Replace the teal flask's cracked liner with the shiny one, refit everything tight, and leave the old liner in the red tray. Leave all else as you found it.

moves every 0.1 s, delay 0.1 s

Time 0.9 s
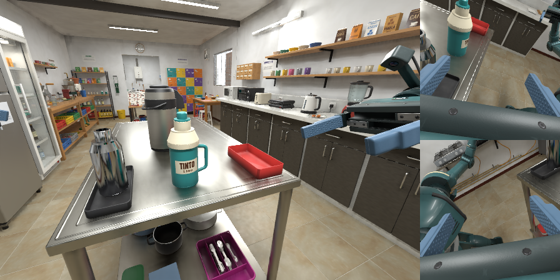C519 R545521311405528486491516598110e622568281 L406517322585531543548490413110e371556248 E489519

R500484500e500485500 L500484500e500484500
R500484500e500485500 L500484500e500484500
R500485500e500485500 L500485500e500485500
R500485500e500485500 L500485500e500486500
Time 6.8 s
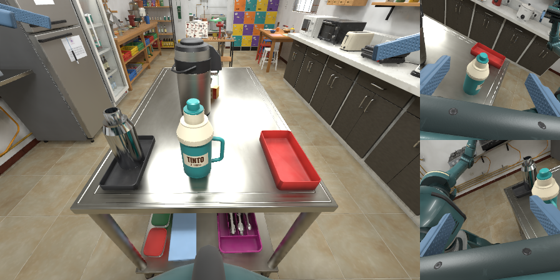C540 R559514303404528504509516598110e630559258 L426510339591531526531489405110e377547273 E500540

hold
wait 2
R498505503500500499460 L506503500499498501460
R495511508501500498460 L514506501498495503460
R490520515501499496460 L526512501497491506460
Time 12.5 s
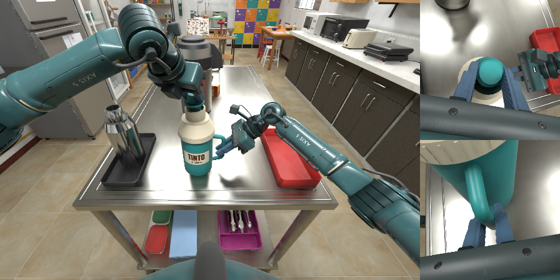C540 R507606357429570501501500600014e587582294 L490555357527576559591500459034e409541304 E500540

R500503500 L500483499
R500502500 L501488495
R500500501 L502494486
L503496472
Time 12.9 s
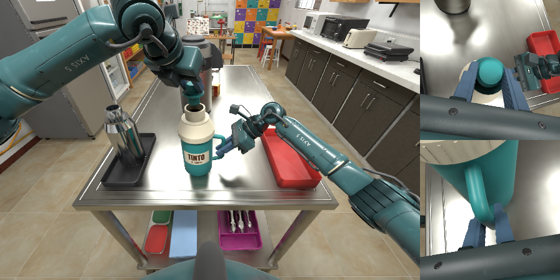C540 R507606356429571501502500600014e587582294 L490549356527576559591500459034e410537304 E500540

L503497460
R500500500 L504504454
L504515455
L503532465
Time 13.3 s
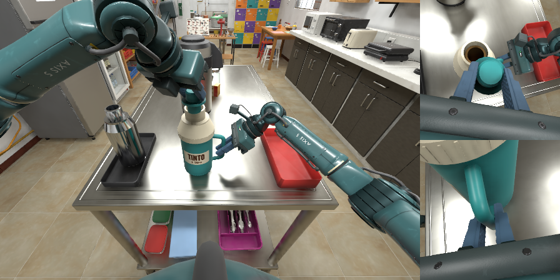C540 R507606356429571501501500600014e587582294 L492548341527576559591500459034e409536303 E500540

L502546479e495520498
Re500500500 L501553491e493525497
L500555497e494528495
L499555499
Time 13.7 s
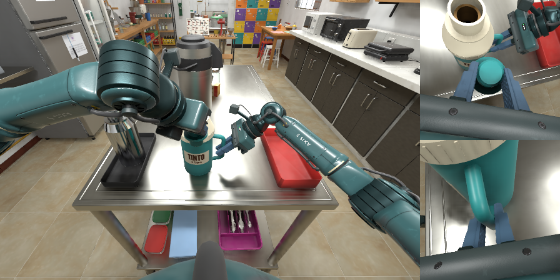C540 R507605356429571501502500600014e587582294 L493565330527576559591500459034e406544302 E500540

L499555500
L500555500
L500554500
L500550500500500501500e498525492
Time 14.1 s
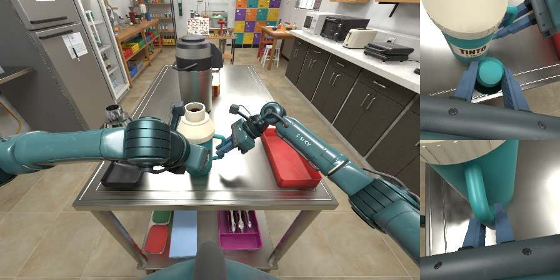C540 R507606356429571501502500600014e587582294 L493589330527576559591500459034e404557299 E500540

L499545500e499519493
L500534500
L500523500
L500515500
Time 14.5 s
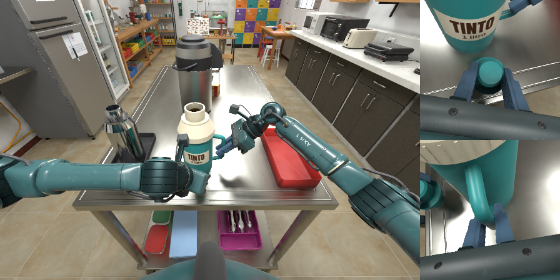C540 R507606356429571501502500600014e587582294 L493608330526577559591501459034e403566296 E500540

L499511500
L500506500
L500502500
hold
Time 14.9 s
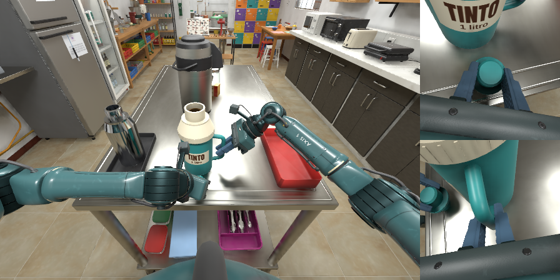C540 R507606356429571501502500600014e587582294 L493613330526577559591500459034e403569294 E500540

hold
L500500500500500500518
hold
hold
hold
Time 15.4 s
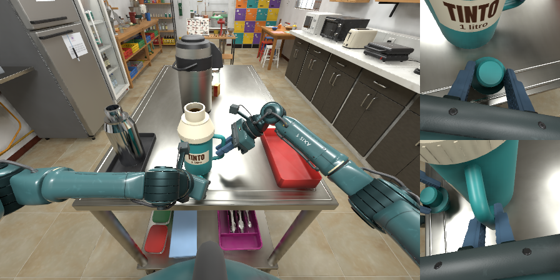C540 R507606356429571501502500600014e587582294 L493613330526576559591500459047e403569294 E500540

hold
hold
L499497499
L498492497
L498485494499502500528
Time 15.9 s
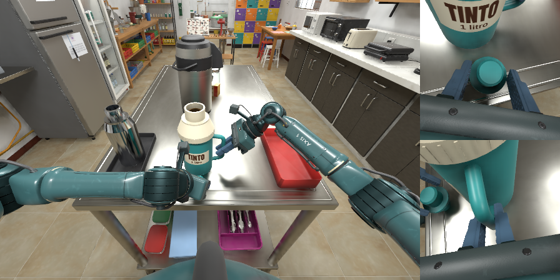C540 R507606356429571501502500600014e587582294 L492612329526576559591500459052e403569294 E500540

L499478491498506501500
L500471489497515503500
L503465489494525506500
L505460490492532507500
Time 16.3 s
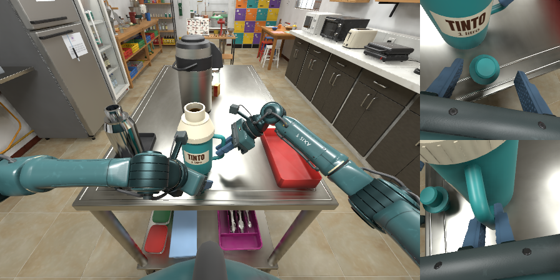C540 R507606356429571501502500600014e587582294 L492602325533579551583501445079e400563295 E500540

L505455492491536508500
L504454494493538509500
L502459498496538510500
L500465501499538511500
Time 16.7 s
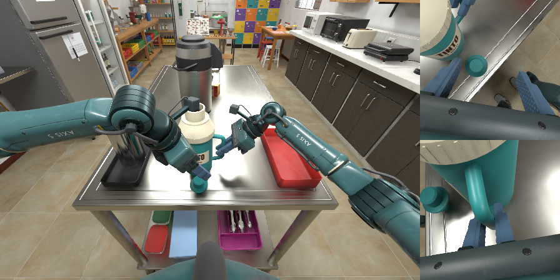C540 R507606356429571501502500600014e587582294 L494583322541588522543502410080e398547296 E500540

L499466503500538512500
L499466506501538513500
L498467509501538513500
L497470513501538512500
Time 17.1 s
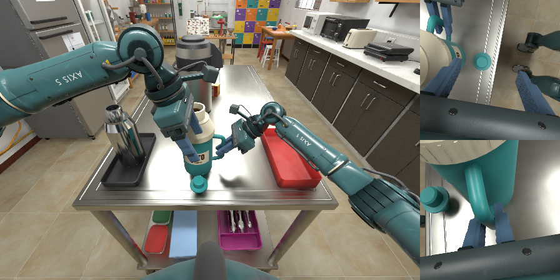C540 R507606356429571501502500600014e587582294 L493568325531595501488505401080e406537301 E500540

L496473518501539512500e534475511
L496479522502539511500e531469506
L497484524504539508500e525471502
L497488525506539504500e519478500
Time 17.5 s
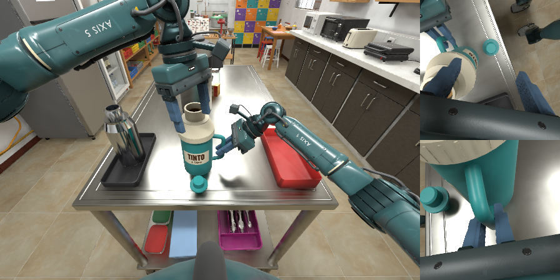C540 R506605356429571501502500600014e587582294 L491557333512599490435500424080e419526306 E500540

L497492528506540503500e518481499
L497494530506540502500e519486500
L498496532507539502500
L498499530506535502500
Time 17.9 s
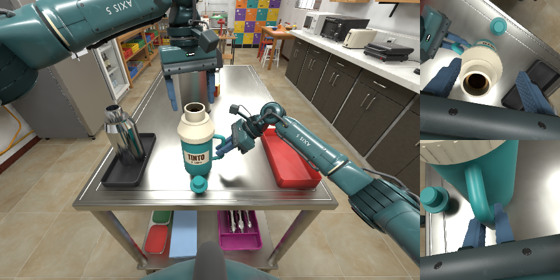C540 R506606356429571501502500600014e587582294 L490554345504600494404502473080e428518306 E500540

L499500526505530502500
L499501520504522502500
L499501513503514501500
L500500507501508500500
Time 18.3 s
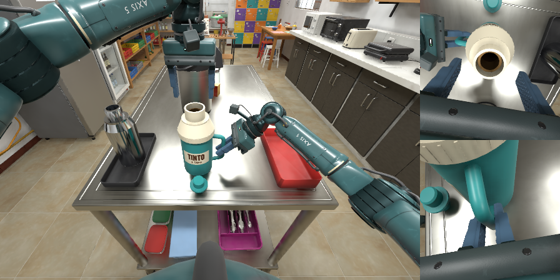C540 R506605356429571501502500600014e587582294 L490554355500600499401500512080e435518307 E500540

L500500503
L500500501
hold
hold
L500502500501502500500
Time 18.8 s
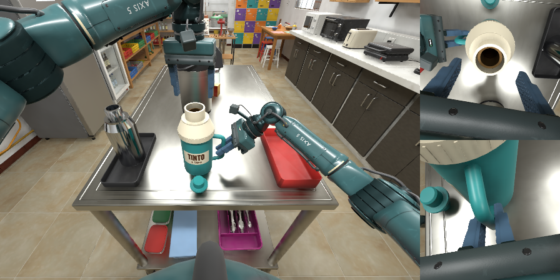C540 R507605356429571501502500600014e587582294 L490554356500600499401500517080e436518307 E500540

L500506500501506500500
L500512500500511500500
L500516500500515501500
L500518501500518501500
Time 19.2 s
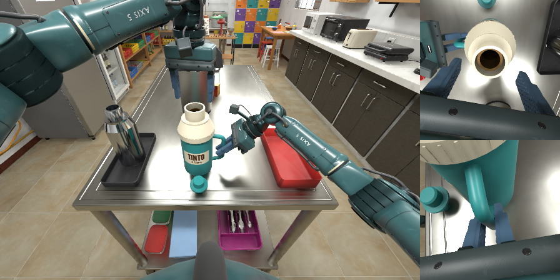C540 R507605356429571501502500600014e587582294 L490557356500600500404500529080e435520308 E500540

L500519501500517500492
L499518500500511500500
L500516500500505500500
L500513500
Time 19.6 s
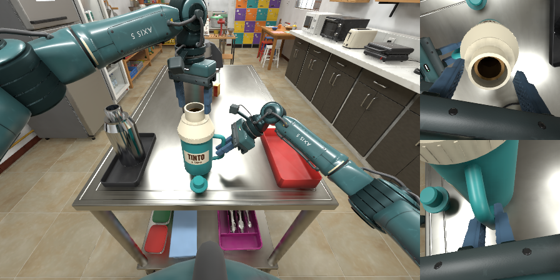C540 R507605356429571501502500600014e587582294 L490565356500600500412500548072e434524309 E500540

L500510500
L500506501
hold
L500500500
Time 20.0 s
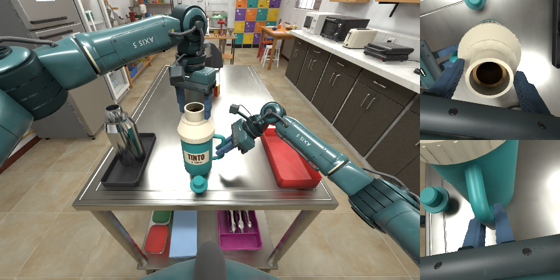C540 R507605356429571501502500600014e587582294 L490569356500600500412500548072e433526309 E500540

L500499500500500500475
hold
L500500500
hold
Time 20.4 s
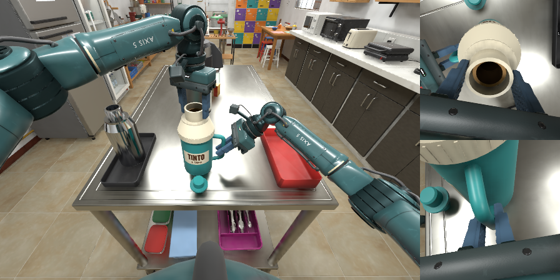C540 R506605356429571501502500600014e587582294 L490569356500600500412500548058e433526309 E500540

hold
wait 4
L499500500500488500500
L499500500500475500500
L500500500500458499500
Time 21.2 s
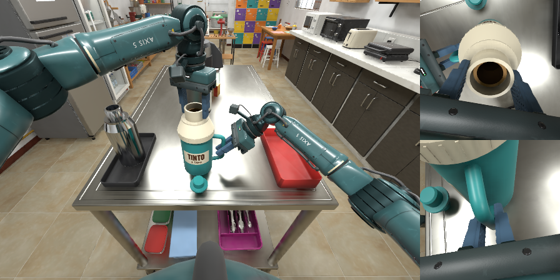C540 R506605356429571500501500600014e587582294 L490569356500600500410500544058e433526309 E500540

L500500500500446499500
L500500501500442499500
L500500501500442499500
L500500501501443499500e498494498
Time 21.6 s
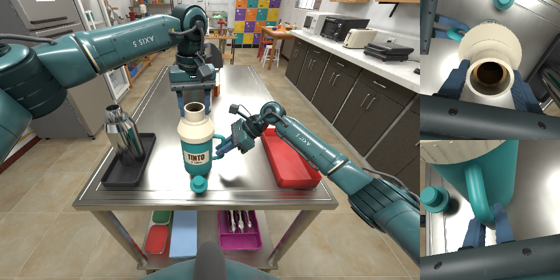C540 R506605356429571501501500600014e587582294 L490569356499600500403499474058e433525309 E500540

L500500500501442499500
L500500501501442498500
L501500501501443498500
L501500501501443499500
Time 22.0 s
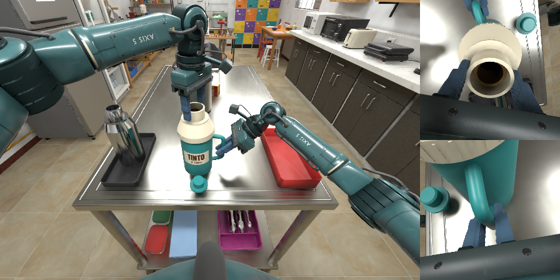C540 R506605356429571501501500600014e587582294 L489568356499600499457499410058e433523308 E500540

L501500501502443499500
L500500501502443499500
L500500501502443499500
L500500501502442499500
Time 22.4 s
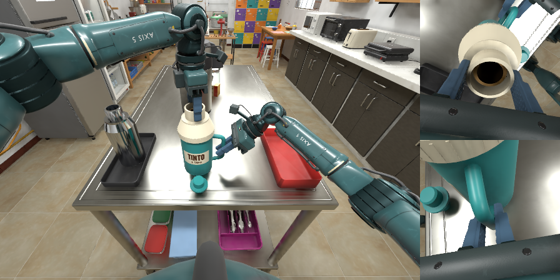C540 R507605356429571501502500600014e587582294 L490568356499600499539499408058e433522308 E500540

L500499501501442499500
L500499501501442500500e501492498
L500499501501443500500
L500499501501442499500
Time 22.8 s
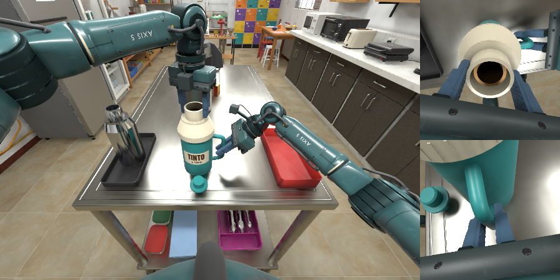C540 R507606356429571501502500600014e587582294 L490568356500600500595500469058e433520307 E500540

L500499501501442499500
L500499501501443499500
L500499501501443499500
L500499501501442499500
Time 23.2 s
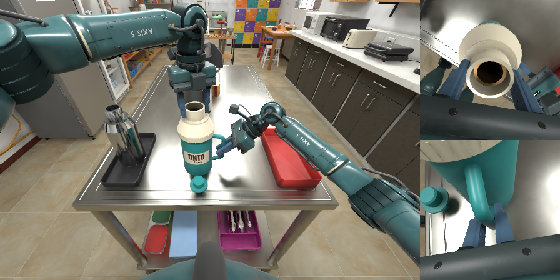C540 R506606356429571501502500600014e587582294 L490568356499600500586501552058e434518307 E500540

L500499501501442499500e500491497
L500499501501442499500
L500499501501445499500
L500499501501455499500
